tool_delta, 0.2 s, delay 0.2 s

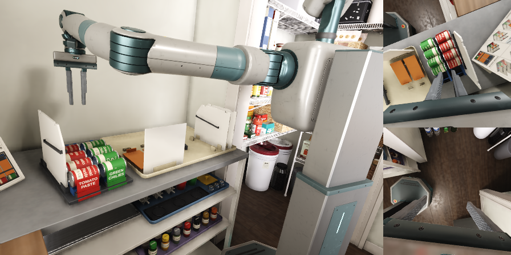R 835 324 1229, 0 100 0, 92 0 39, 128. L -398 176 775, -1 100 -1, -86 -1 -51, 28. Base. Camera 467, 3 29 96, 100 -10 0

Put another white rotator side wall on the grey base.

R500500500500500500500 L481383496502500552500 B500500500
